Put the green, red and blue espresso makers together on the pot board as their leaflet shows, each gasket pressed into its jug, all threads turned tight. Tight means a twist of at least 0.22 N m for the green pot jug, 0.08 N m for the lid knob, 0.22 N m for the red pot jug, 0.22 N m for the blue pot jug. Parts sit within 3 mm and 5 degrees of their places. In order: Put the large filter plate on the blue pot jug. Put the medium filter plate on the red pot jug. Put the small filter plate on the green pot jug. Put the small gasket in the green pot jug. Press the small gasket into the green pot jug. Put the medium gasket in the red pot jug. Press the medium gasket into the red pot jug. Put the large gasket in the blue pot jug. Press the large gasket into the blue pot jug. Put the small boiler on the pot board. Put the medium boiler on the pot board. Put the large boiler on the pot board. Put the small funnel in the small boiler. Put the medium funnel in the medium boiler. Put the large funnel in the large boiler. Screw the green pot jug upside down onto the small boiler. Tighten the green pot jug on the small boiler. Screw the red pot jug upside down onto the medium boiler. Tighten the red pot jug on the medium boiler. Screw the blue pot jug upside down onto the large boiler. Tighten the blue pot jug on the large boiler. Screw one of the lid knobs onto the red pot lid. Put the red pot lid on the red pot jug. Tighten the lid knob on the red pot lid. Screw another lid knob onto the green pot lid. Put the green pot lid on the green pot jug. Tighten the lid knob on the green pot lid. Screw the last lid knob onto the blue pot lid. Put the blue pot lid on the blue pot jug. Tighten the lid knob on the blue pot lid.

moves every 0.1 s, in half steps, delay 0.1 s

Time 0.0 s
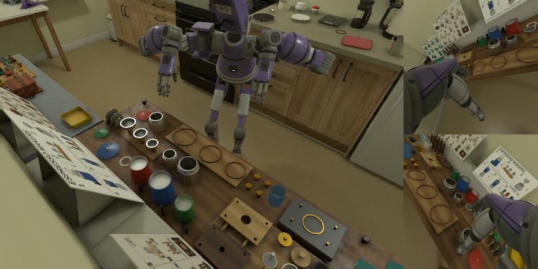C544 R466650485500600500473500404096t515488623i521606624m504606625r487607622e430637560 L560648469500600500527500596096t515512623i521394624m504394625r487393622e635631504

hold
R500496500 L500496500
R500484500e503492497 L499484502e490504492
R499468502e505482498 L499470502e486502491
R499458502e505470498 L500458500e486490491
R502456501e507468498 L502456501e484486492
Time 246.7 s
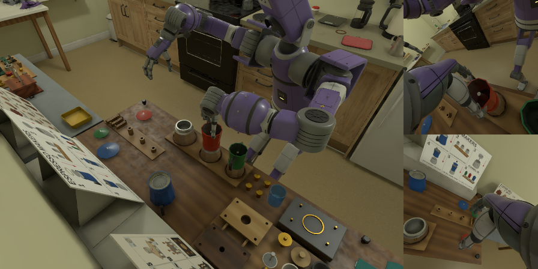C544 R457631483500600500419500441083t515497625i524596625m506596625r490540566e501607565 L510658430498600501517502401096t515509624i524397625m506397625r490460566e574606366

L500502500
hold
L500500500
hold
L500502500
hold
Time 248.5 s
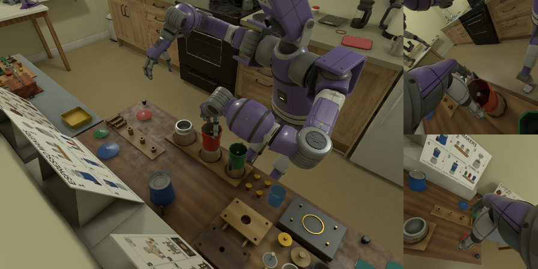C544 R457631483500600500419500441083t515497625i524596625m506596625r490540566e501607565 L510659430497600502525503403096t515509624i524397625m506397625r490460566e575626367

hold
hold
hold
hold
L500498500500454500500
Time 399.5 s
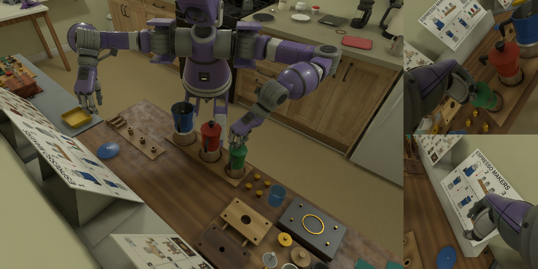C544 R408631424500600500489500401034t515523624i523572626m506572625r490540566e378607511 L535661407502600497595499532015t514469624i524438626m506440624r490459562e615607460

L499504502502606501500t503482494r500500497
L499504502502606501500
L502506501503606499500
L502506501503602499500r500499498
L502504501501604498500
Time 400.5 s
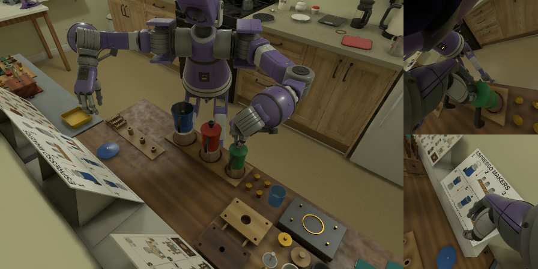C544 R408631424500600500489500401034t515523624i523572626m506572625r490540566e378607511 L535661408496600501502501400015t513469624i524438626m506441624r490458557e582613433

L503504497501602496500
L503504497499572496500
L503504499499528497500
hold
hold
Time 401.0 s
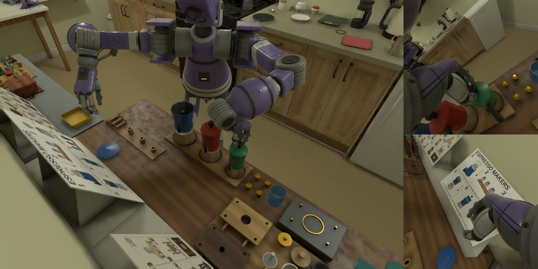C544 R408631424500600500489500401034t515523624i523572626m506572625r490540566e378607511 L535661408498600503429501430015t514469624i524438626m506441624r490458556e574602431

L500500500500500500500
hold
Lt505482494i497513495m500506498r500499499
hold
hold
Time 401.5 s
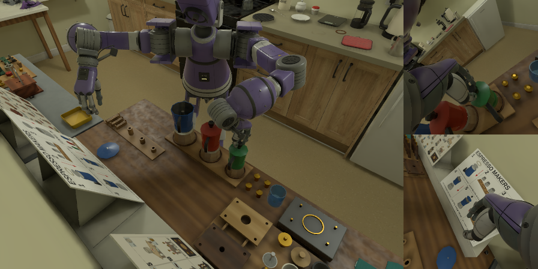C544 R408631424500600501489500401034t515523624i523572626m506572625r490540566e378607511 L535661407497600503428500430015t514469624i524438626m506441624r490458556e574602431

L501502498501498498500t502490498i499507498m500503499
L503504499501494498500t499500500i501500500m500499500r500501501e497490501
L503504499498494499500t500501500i501499500e499486502
L501504498498494499500t500501500i500498500m500498500e499490502
L500504500500492500500t501501500i500498500m500498500e499492502
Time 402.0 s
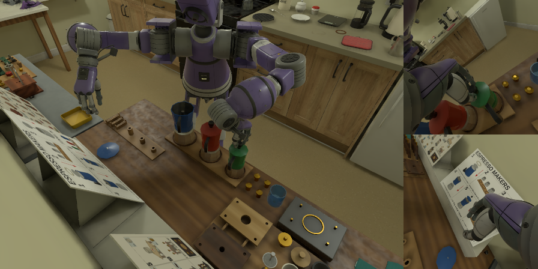C544 R408631424500600500489500401034t515523624i523572626m506572625r490540566e378607511 L536661407498600503430501428018t513471624i524437626m506440625r490457556e574600431

L500502500500482500500t501502500i500497500m500497500e501490503
L500500500500446500500t501506500i500494500m500492500r500501503
L500496500500408500500t501505500r500501505e527506508
L500494500500392500500t501503500i500497500r500501505
L502494501500386500500t501500500r500501506
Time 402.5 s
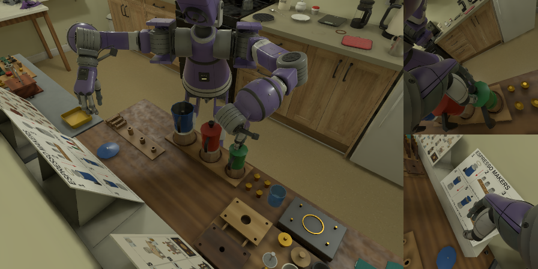C544 R408631424500600500489500401034t515523624i523572626m506572625r490540566e378608511 L535661407498600502455501411027t514475624i524432626m506434625r490458558e576599432

L500494500499390502500m501499501r500501505
L500494500497390501500e579502541
L499496502499390502500
L497498501499386502500e585496560
L500500500499388502500
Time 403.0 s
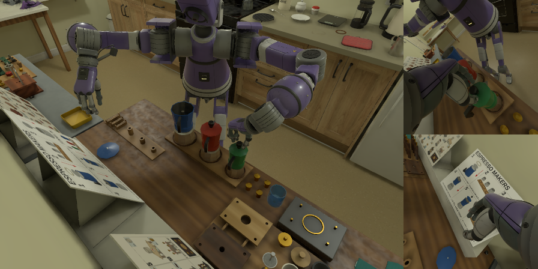C544 R408630424500600500489500401034t515523624i523572626m506572625r490540566e378607511 L535660407498600498565500424031t515476624i524430626m507430626r490460566e596601442

L500500500497390501500e569490569
L498500499497398501500
L498498499497408501500
L498498499497414501500e528478542
L498498499497422501500
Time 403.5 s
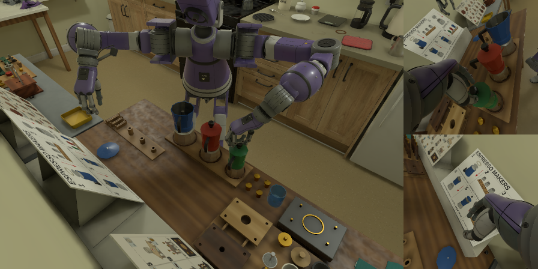C544 R408631424500600500489500401034t515523624i523572626m506572625r490540566e378608511 L535660407502600497599499513031t515476624i524430626m507430626r490460566e612598458

L497498501497426501500e514498520
L499500502499426502500e510526508
L500500500499424502500e504536495
Re499498502 L501500496498420499500e494536481
L501500496498412499500
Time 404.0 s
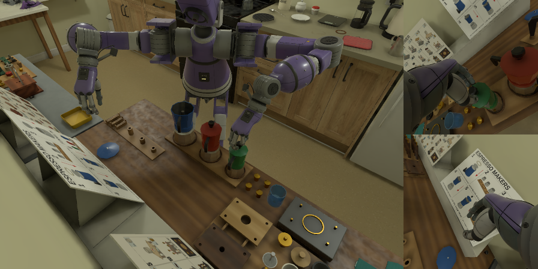C544 R408631424500600501489500401034t515523624i523572626m506572625r490540566e378607511 L535660407503600498571499571031t515476624i524430626m507430626r490460566e615600461

L501500498498400499500
L499498497497420501500
L498500499498462499500
hold
hold
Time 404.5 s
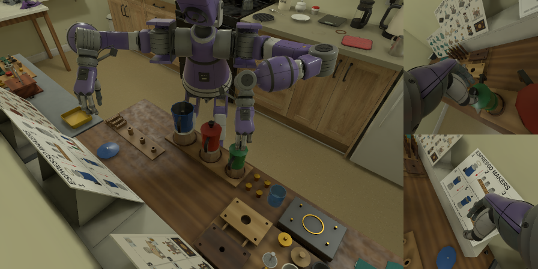C544 R408631424500600501489501401034t515523624i523572626m506572625r490540566e378607511 L535659406504600499503501600031t515476624i524430626m507430626r490460566e607601451

hold
Lt500495500i500506500m500506500
hold
Lt500495500i500506500m500506500
L500500500500502500500t500501500i500506500m500506500
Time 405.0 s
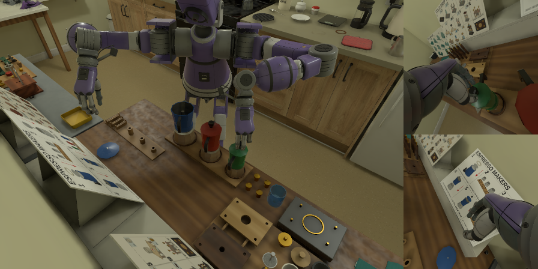C544 R408631424500600500489500401034t515523624i523572626m506572625r490540566e378607511 L535660407505600499502501600023t515473624i524435626m507435626r490460566e607601451

L501500498500504500500t500501500i500506500m500506500
L501500498500506500500i500506500m500503500
L500502500502526501500i500507499m500500499
L499506502502558501500t500494499i499503499m499503499
L499506502500582500500t501486497i499505498m499507497r500500498
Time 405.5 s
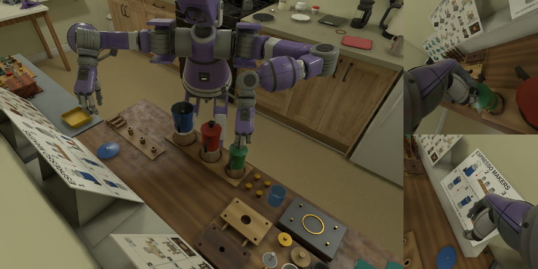C544 R408631424500600500489500401034t515523624i523572626m506572625r490540566e378607511 L535660406505600499518500598019t515475625i524443626m507439625r490460566e609602453

L499504502500590500500t501479494i498507497m499511496r500500497
L499504502501590503500t501478493i498509496
L500504500501590503500t499479494m500511496r500500497
L500502500499568502500r500500497
L500502500499534502500t498480494i498510497
